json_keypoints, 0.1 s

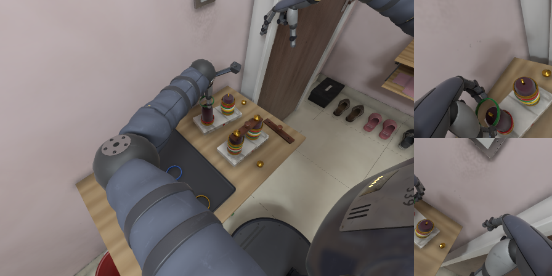R 540 -360 324, 0 0 -100, 100 0 0, 96, tips 15 -12 123, 24 105 124, 6 106 125, -10 40 66, -22 39 60. L 623 -111 148, -4 -10 -99, -90 43 0, 52, tips 15 -11 124, 24 -78 125, 6 -79 125, -10 -41 59, -21 -40 54. Base. Camera 209 222 645, 45 -35 -82, -65 -76 -3
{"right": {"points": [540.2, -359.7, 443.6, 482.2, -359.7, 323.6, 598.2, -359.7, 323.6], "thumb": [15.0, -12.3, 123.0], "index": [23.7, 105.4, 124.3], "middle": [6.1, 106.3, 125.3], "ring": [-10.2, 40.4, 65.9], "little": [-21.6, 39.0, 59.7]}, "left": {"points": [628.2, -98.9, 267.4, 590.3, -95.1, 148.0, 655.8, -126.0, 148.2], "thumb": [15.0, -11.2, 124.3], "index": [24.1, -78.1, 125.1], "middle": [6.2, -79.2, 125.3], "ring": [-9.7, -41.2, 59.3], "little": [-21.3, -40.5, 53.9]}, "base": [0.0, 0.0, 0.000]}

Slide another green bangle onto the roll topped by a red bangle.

{"right": {"points": [540.0, -360.0, 443.4, 482.1, -360.0, 323.3, 598.1, -359.9, 323.5], "thumb": [14.9, -12.0, 123.1], "index": [23.8, 105.4, 124.3], "middle": [5.4, 106.3, 125.3], "ring": [-10.2, 40.4, 66.2], "little": [-21.1, 39.2, 59.5]}, "left": {"points": [628.0, -100.0, 256.2, 596.8, -99.3, 136.8, 649.1, -124.1, 137.0], "thumb": [15.1, -18.0, 124.1], "index": [23.8, -75.0, 124.7], "middle": [6.2, -76.0, 124.3], "ring": [-9.8, -41.4, 58.9], "little": [-20.8, -40.2, 54.6]}}
